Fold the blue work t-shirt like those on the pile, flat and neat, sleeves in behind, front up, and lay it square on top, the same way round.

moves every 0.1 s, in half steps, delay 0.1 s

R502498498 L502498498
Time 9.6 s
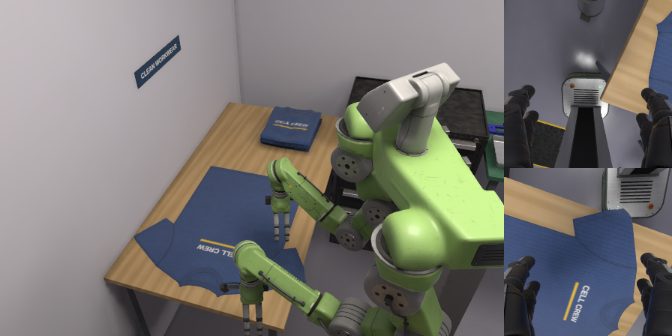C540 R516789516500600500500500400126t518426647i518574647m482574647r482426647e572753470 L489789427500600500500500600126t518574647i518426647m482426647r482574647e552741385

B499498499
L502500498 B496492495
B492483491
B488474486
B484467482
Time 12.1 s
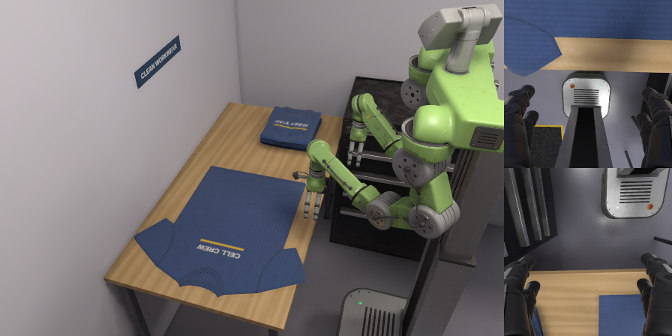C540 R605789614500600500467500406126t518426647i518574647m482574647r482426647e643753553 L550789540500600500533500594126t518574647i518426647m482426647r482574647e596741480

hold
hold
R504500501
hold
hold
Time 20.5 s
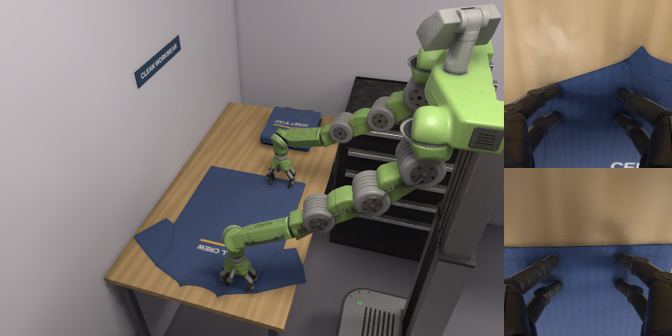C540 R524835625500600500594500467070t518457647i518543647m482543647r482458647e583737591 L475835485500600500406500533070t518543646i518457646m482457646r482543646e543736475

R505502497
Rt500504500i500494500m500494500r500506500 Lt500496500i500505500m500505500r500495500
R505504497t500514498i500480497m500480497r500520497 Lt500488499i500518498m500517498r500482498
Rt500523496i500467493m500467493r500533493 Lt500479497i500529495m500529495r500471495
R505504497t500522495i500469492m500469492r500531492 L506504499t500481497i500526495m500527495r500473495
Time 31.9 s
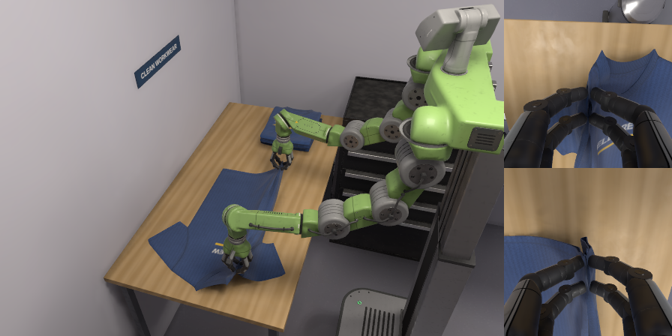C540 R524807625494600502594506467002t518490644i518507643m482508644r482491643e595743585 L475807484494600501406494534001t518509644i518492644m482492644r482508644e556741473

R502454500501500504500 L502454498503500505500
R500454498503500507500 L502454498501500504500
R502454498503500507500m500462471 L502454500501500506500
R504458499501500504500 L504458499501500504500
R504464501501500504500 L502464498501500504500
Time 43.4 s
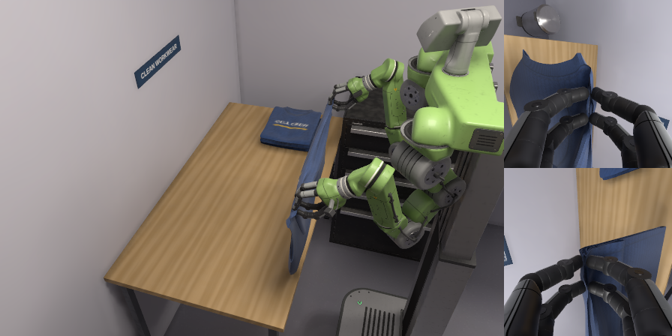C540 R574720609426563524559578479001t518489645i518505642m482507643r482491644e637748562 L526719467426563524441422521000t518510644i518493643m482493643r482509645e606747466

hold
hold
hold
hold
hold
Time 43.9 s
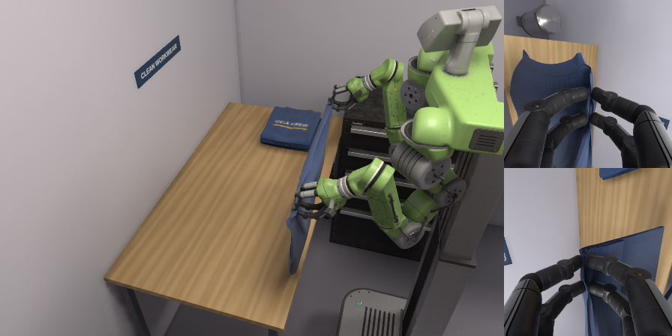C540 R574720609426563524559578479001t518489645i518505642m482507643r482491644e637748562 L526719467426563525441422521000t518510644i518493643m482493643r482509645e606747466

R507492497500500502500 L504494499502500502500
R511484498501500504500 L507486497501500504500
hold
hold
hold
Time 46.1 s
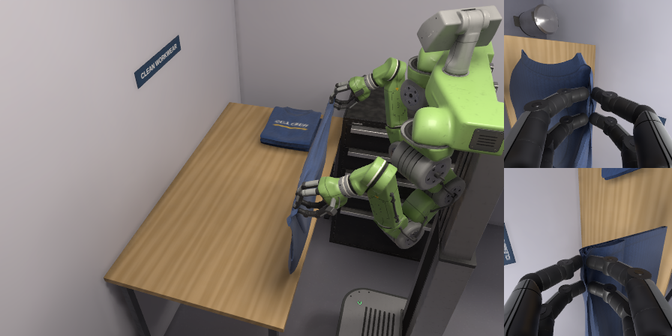C540 R575718609425561525558579479001t518489645i518505642m482507643r482491644e637748562 L527717466425561525442421520000t518510644i518493643m482493643r482509645e606747466

Le494502497
Le483508491
hold
hold
hold
hold
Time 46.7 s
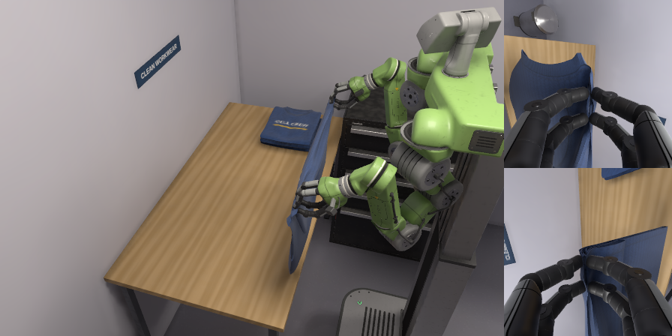C540 R575718609425561525558579479001t518489645i518505642m482507643r482491644e637748563 L527717466425561525442421520000t518510644i518493643m482493643r482509645e604748465

hold
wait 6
Re494504509
Re491508519
hold
hold
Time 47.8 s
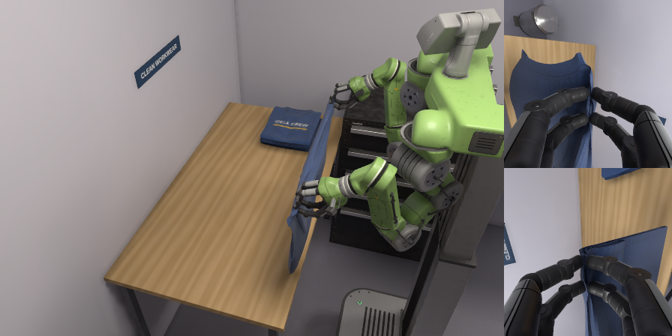C540 R575718609425561525558579479001t518489645i518505642m482507643r482491644e636749565 L527717467425561525442421520000t518510644i518493643m482493643r482509645e603748465

hold
hold
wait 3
R500500502500498500500 L500500500500502500500
R495500503500496498500 L496500499500504498500
R493500503500492498500 L492500501498508498500
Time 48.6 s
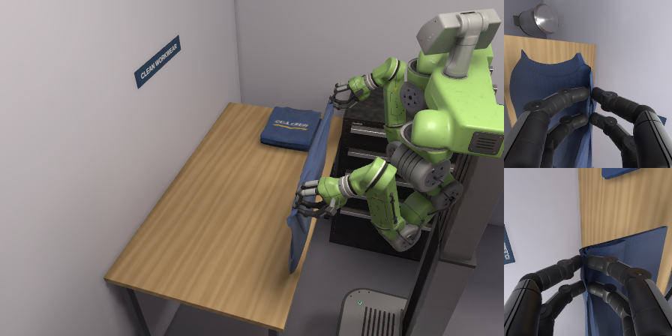C540 R574718609425562523559579480001t518489645i518505642m482507643r482491644e636749566 L526717467426562526442421521000t518510644i518493643m482493643r482509645e603748465

R489500504498490498500 L489502502498510498500
R485502505498488498500 L487502504498512498500
R483504507501486496500 L485504504498514498500
R480504509501486496500 L481506505499516496500
R476506510499486494500 L477508504497516495500
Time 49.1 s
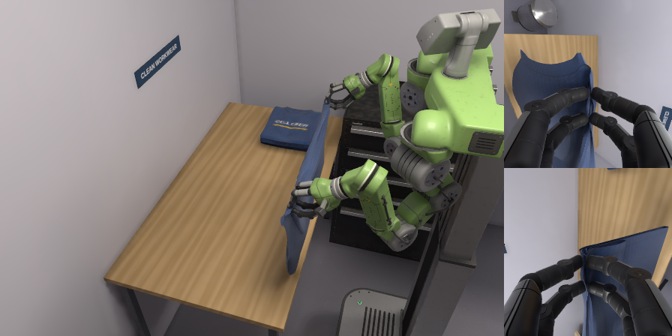C540 R570719611425565514563576487001t518489645i518505642m482507643r482491644e633746570 L522719468432565534442424530000t518510644i518493643m482493643r482509645e599745463

R472510509499490494500 L474510508497510495500
R472512509499494494500 L472512507497506495500
R474512510499496494500 L472512507497504493500
R474512510499498494500 L472514509497502493500
R474514510499500494500 L472514509495500495500m500538471
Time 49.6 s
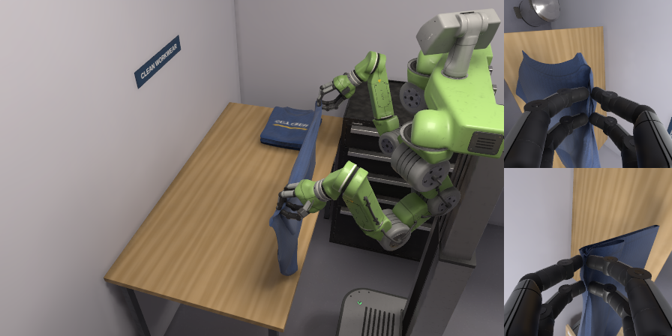C540 R561723613429570508570571490001t518489645i518506642m482507643r482491644e629743574 L514723471438570536440429536000t518510644i518493643m482493643r482509645e593743462

R472514509499502494500 L472514509495498495500
R474514510499504494500 L474514510497496495500
R474514510501506494500 L474516510497494493500
R474514508501506492500 L474514508497494493500
R474514508499506492500 L474514508497494495500
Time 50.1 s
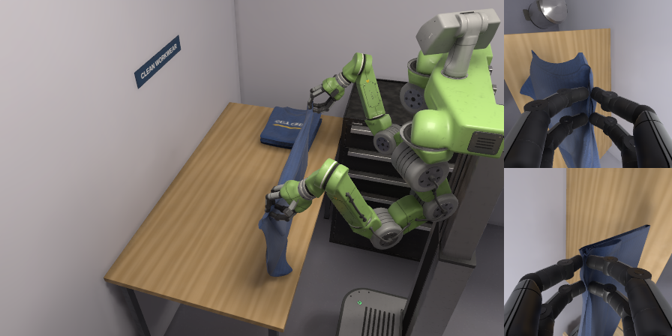C540 R553727616435575510574566487001t518489645i518506643m482507643r482491644e624742576 L506727473442575531434434536000t518510644i518493643m482493643r482509645e588742462

R476514508499506494500 L474514508497494495500
R476516508499506494500 L476514508497494495500
R474516508499506494500 L476516508495494493500
R476516508499506494500 L476518510497494493500
R476518508499508494500 L476518508497494493500
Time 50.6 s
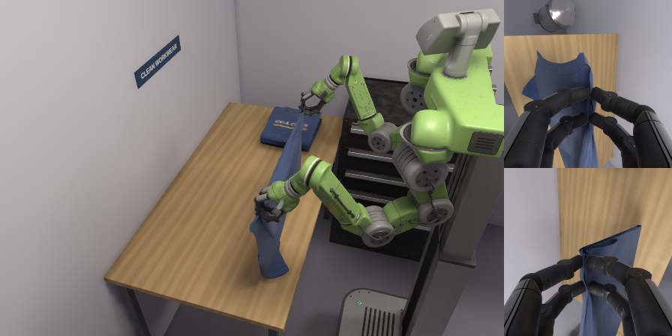C540 R546732619441580513578560482001t518489645i518506643m482507643r482491644e619742577 L498732476445580525428440534001t518509644i518493643m482493644r482509645e582741464

R476518508499508494500 L477518506497492493500
R476518508499508494500 L476518508497492495500
R477518506497508493500 L476518508497492495500
R481516507499508494500 L479516506497494495500
R483516505499506494500i500463472 L483514507499494496500
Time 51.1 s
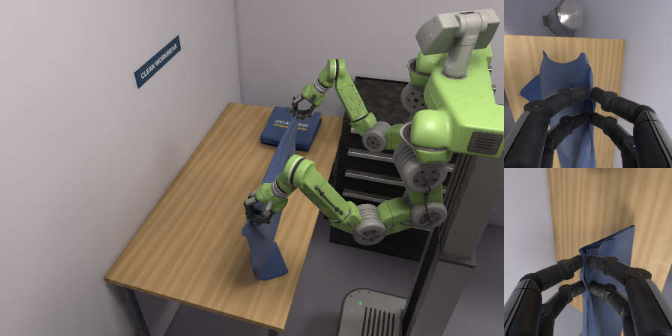C540 R539738621448584515580554475001t518489645i518506643m482507643r482491644e614741579 L491738478449584519422445531001t518509644i518493644m482493644r482509645e577741466

R487512504499504496500 L487512506499494496500
R489510502498504498500 L489510502499496496500
R493508503500504498500 L494508501498498498500
R495504503 L496506501498498500500
R500500502500502500500 L500502500500498500500
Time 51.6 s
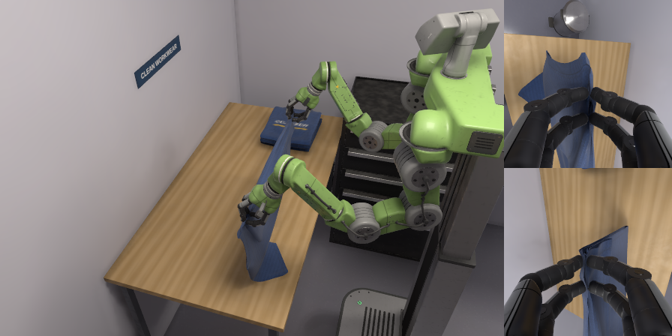C540 R535741622451586517581552472001t518489645i518506643m482507643r482491644e611741579 L488741479451586516419448529001t518509644i518493644m482493644r482509645e575740467

hold
L502498498
R502498498
hold
hold
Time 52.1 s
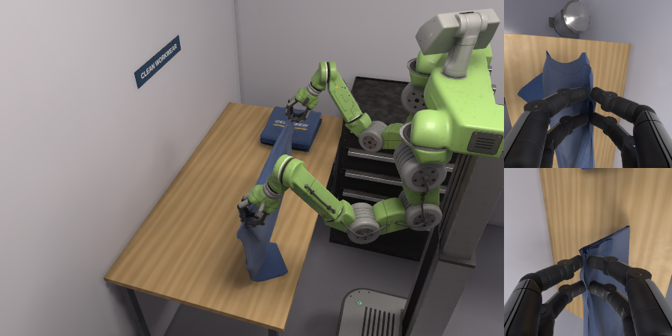C540 R535741622451586517581552471001t518489645i518506643m482507643r482491644e611741579 L488741479451586516419448529001t518509644i518493644m482493644r482509645e575741467

hold
hold
hold
hold
hold
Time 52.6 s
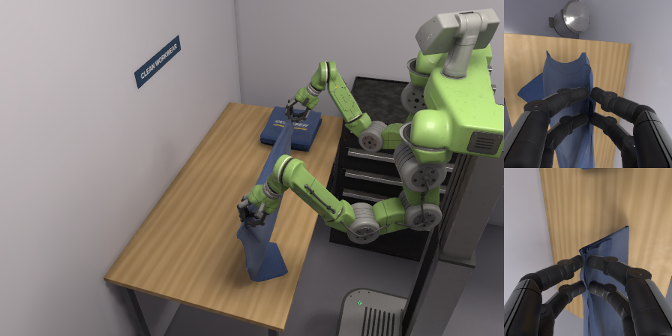C540 R535741622451586517581552471001t518489645i518506643m482507643r482491644e611741579 L488741479451586516419448529001t518509644i518493644m482493644r482509645e575741467

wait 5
R500504500e503492496 L500502500e504492501
R498510502500500498500e501494496 L498508502498500498500e502494502
R494516501498500498500e494502501 L494516501e498496502
R489522502498500498500 L489522502498500498500
R485524505499500496500 L485524505499500496500
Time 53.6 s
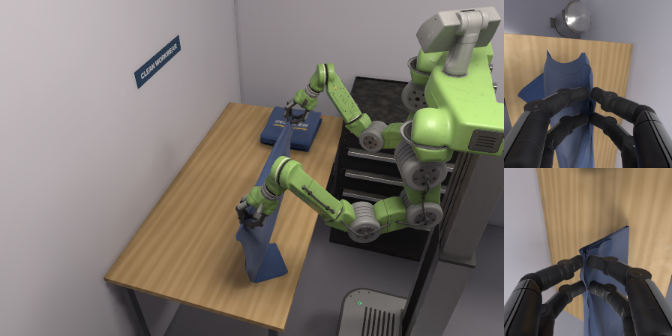C540 R533745623452586516582550471001t518489645i518506643m482507643r482491644e611741579 L486745480452587516418450529001t518509644i518493644m482493644r482509645e575740467

R481528505499500496500 L481528507499500496500
R479528506499500496500 L478528508499500496500t500472482
R476528508499500496500 L476528508499500496500
R472526509499500496500 L472526509
R470524509 L470524509498498498500
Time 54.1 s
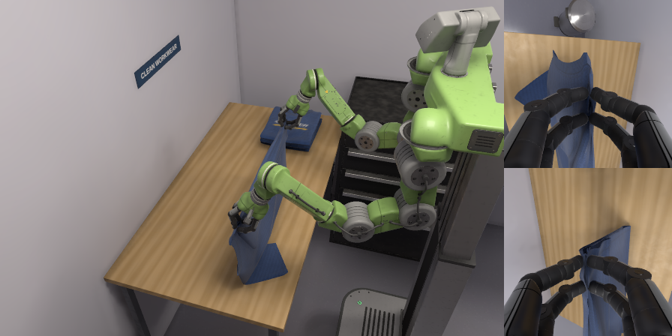C540 R526753625457589514584545471001t518489645i518506643m482507644r482491644e606742581 L479753482456589515416454530001t518509644i518493644m482493644r482509645e570741469

R468522511500500498500 L468522511499500496500
R467520513499500496500 L465518512
R465518512 L465518512498500498500
R465518512500500498500 L466520510498500498500
R466520510501500496500 L466520510498500498500
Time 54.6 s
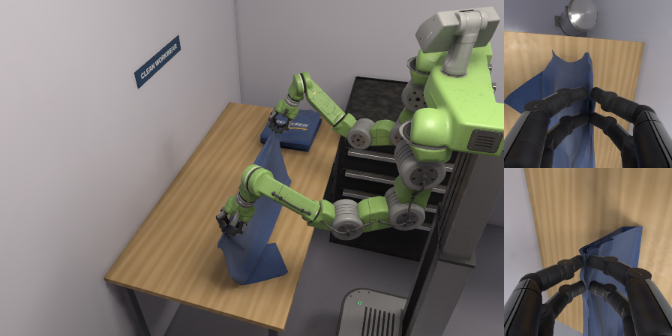C540 R516760628460591513586542470001t518489645i518506643m482507644r482491644e599740584 L469760486460591513415458531001t518509644i518493644m482493644r482509645e562739470

R468520511499500496500 L468520511498498498500
R470522511 L468522511498500498500
R470524511498502498500 L468524511500500498500
R470524511 L470524509500500498500
R470524511500500498500 L470524509498500498500
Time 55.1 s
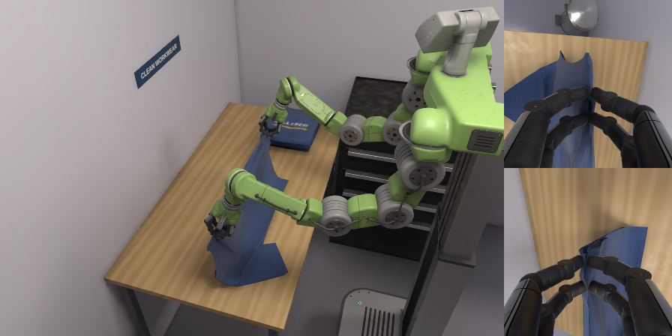C540 R507767631464592512587538469001t518489645i518506643m482507644r482491644e592737587 L459767489463592512413461531001t518509644i518493644m482493644r482509645e554736472

R472526509500500498500 L472524509498500498500
R472526509500500498500 L472526509498500498500
R472526509498500498500 L472526509498500498500
R476522510498500498500 L474522508500500498500
R481520507500500498500 L481518507500500498500
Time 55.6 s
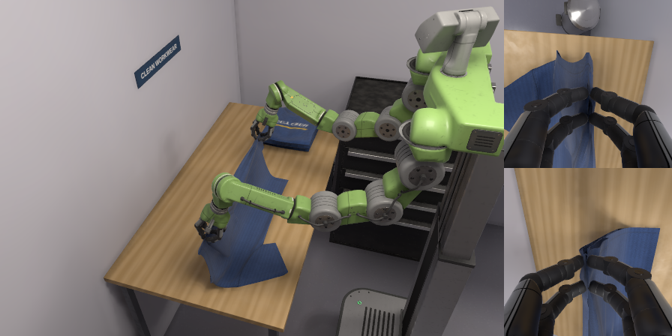C540 R498774634467594511588535469001t518490645i518506643m482507644r482491644e585733590 L451774492467594511412465531001t518509644i518493644m482493644r482509645e547733474

R485516504 L485516504
R491510503500500500500m500461471 L491512503
R495506503 L496508501500500500500
R500502502 L498502502
R502500500
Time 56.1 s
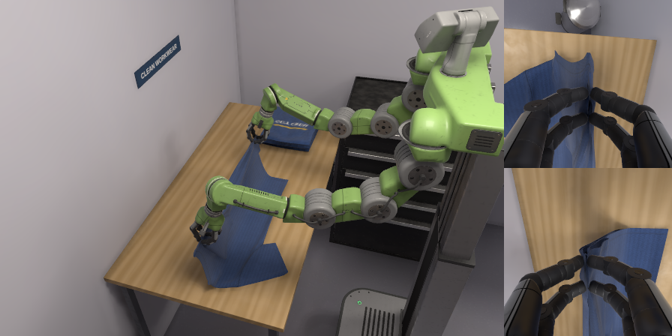C540 R495778635467594511589534469001t518490645i518506643m482507644r482491644e583731591 L447778493468594511411466531001t518509644i518492644m482493644r482509645e544731475

hold
hold
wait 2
L505496497
hold
hold
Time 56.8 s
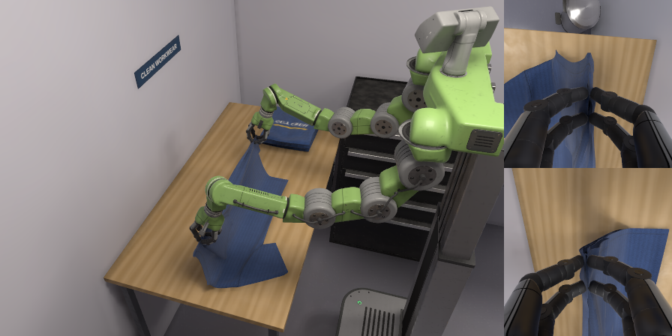C540 R495778635467594511589534469001t518490645i518506643m482507644r482491644e583731591 L447777493467594511411466531001t518509644i518492644m482493644r482509645e544731475

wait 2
R504498499 L504498499
R506498499 L507498497 B502500500
R509498497 L509498497 B503500500
R509498497 L507498497 B504500500
R511498498 L509498497 B504500500
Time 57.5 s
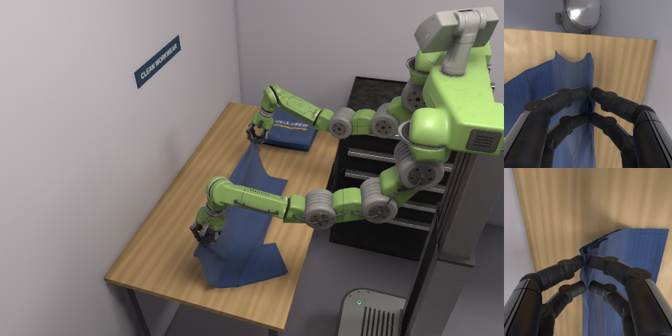C540 R495778635467594511589534469001t518490645i518506643m482507644r482491644e582732591 L448778493468594511411466531001t518509644i518493644m482493644r482509645e544732475

R513496496 L511496496 B505500500
R515498495 L515498495 B506500500
R515498495 L517498493 B507500500
R515498495 L517498493 B508500500
R517498495 L517498493 B509500500
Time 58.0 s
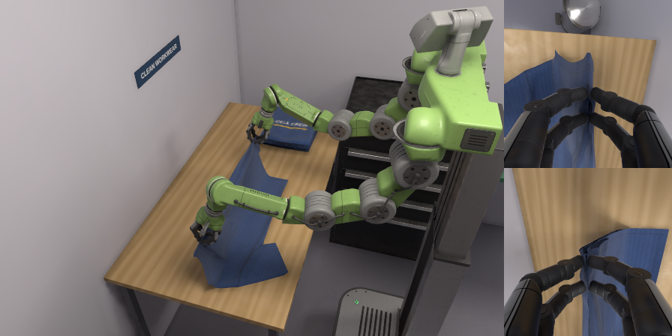C540 R495778635467594511589535469001t518490645i518506643m482507644r482491644e582735591 L448777493467594511412465531001t518509644i518493644m482493644r482509645e543734475

R519500493 L517498493 B510500500
R519500493 L519500493 B510500500
R521498494 L522498492 B510500500
R526498492 L524498490 B511500500
R526498490 L524496490 B513500500
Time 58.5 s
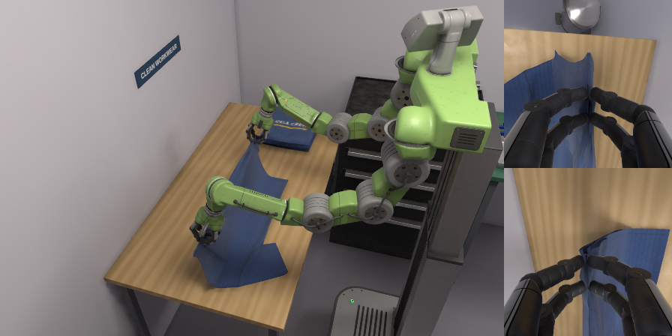C540 R495778635467594511589535469001t518490645i518506643m482507644r482491644e581738591 L447777493467594511412465531001t518509644i518493644m482493644r482509645e543737476

R526498490 L526500490 B513500500
R524498492 L524500492 B513500500
R526500490 L526500490 B514500500
R528498491 L528498489 B515500501
R530500489 L530498489 B515500501
